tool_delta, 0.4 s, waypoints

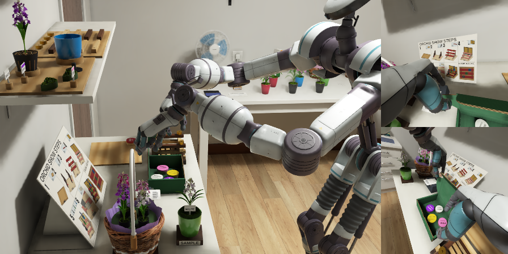R -54 743 1746, 19 97 -17, -71 1 -70, 35, tips 22 19 153, 22 96 155, 9 54 92. L -150 724 1509, -20 95 22, 82 3 58, 26, tips 21 -26 153, 22 -90 155, 9 -54 93. Base. Camera 936, 0 39 92, 100 -1 0

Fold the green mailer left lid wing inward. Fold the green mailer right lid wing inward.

R469504458495503564500t500499500i500500500m500500500 L500499500501499499501t500499500i500499500m500500500 B500500500
